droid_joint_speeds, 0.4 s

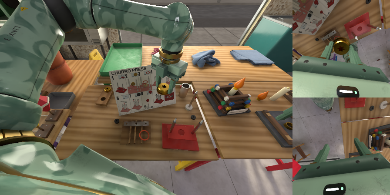R joints 108 64 -88 119 -121 123 73, 398 -294 353, 0 0 -100, 87 50 0, 79. L joints 116 27 -104 103 138 -99 84, 438 91 334, -1 1 -100, -33 -94 0, 48. Torso joints 369. Base. Head 24 49. Camera 127 31 630, 59 26 -76, 40 -91 0

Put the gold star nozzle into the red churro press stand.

[0.00, 0.00, 0.00, 0.00, 0.00, 0.00, 0.00, 0.28, -0.16, -0.62, -0.01, -0.37, -0.12, 0.18, 0.17, 0.65, 0.000, 0.000, 0.000, 0.000, 0.00, 0.00]
